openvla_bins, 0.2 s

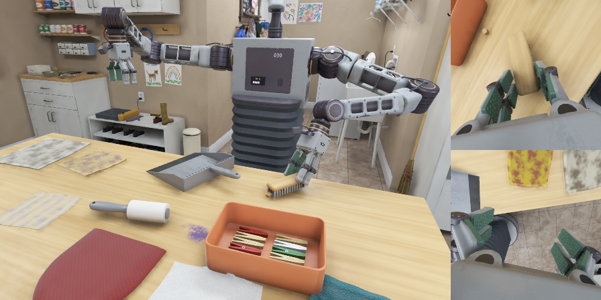R -405 -267 1111, -1 92 39, -69 -29 67, 112. L 232 81 902, -44 90 -3, -43 -18 89, 45. Camera 464, 1 -92 -38

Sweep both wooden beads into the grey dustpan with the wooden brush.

128 128 128 128 128 128 255 114 132 118 126 136 131 82
